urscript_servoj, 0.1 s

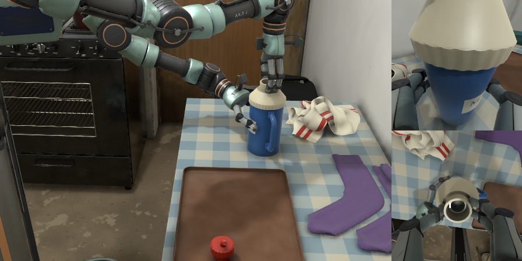R joints 58 -18 39 -10 -99 109, 651 -60 212, -1 -1 -100, -9 -100 1, 39, tips 0 -28 145, 12 28 146, -12 28 146. L joints 31 -10 36 78 -48 -16, 650 -57 95, 49 -82 -30, -86 -51 0, 89, tips 0 56 145, 12 -50 147, -12 -50 147. Torso joints 842. Base. Camera 135 -1144 741, 23 83 -50, 96 -27 0
servoj([1.0091, -0.3132, 0.6806, -0.1729, -1.7232, 1.9003]) # right
rq_move(176) # right
set_thumb([0.000, -0.028, 0.145]) # right
set_index([0.012, 0.028, 0.146]) # right
set_middle([-0.012, 0.028, 0.146]) # right
servoj([0.5373, -0.1742, 0.6258, 1.3579, -0.8293, -0.2758]) # left
rq_move(76) # left
set_thumb([0.000, 0.056, 0.145]) # left
set_index([0.012, -0.050, 0.147]) # left
set_middle([-0.012, -0.050, 0.147]) # left
set_torso([0.842])
set_base([0.000, 0.000, 0.0000])

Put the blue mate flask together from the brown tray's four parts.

servoj([1.0167, -0.3092, 0.6669, -0.1622, -1.7185, 2.2897]) # right
rq_move(206) # right
set_thumb([0.000, 0.004, 0.131]) # right
set_index([0.012, 0.003, 0.138]) # right
set_middle([-0.012, 0.003, 0.138]) # right
servoj([0.5361, -0.1743, 0.6257, 1.3608, -0.8273, -0.2781]) # left
rq_move(107) # left
set_thumb([0.000, 0.026, 0.143]) # left
set_index([0.012, -0.027, 0.145]) # left
set_middle([-0.012, -0.026, 0.145]) # left
set_base([0.000, 0.000, 0.0002])
